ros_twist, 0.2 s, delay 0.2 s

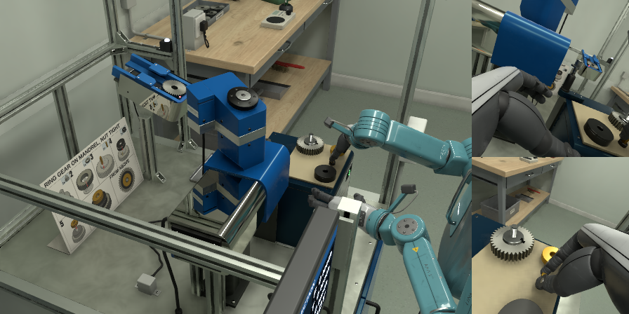R 480 -147 265, 42 8 -90, 19 -98 0, 0, tips 15 37 125, 16 55 127, 6 44 75. L 395 14 277, 59 -71 -37, -79 -60 -11, 87, tips 15 4 125, 21 -98 125, 4 -98 125. Base. Camera 46 883 1030, 48 -66 -58, -81 -59 0

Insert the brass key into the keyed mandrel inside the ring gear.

right_twist: {linear: {x: 0.005, y: -0.002, z: 0.029}, angular: {x: 0.00, y: 0.00, z: 0.00}}
right_gripper: {position: 0.000}
right_thumb: {thumb_x: 0.003, thumb_y: 0.032, thumb_z: -0.013}
right_index: {index_x: 0.006, index_y: -0.027, index_z: -0.010}
right_middle: {middle_x: 0.000, middle_y: 0.000, middle_z: -0.005}
left_twist: {linear: {x: 0.000, y: 0.000, z: 0.000}, angular: {x: 0.00, y: 0.00, z: 0.00}}
left_gripper: {position: 0.087}
left_thumb: {thumb_x: 0.000, thumb_y: 0.000, thumb_z: 0.000}
left_index: {index_x: 0.000, index_y: 0.000, index_z: 0.000}
left_middle: {middle_x: 0.000, middle_y: 0.000, middle_z: 0.000}
cmd_vel: {linear: {x: 0.000, y: 0.000}, angular: {z: 0.00}}
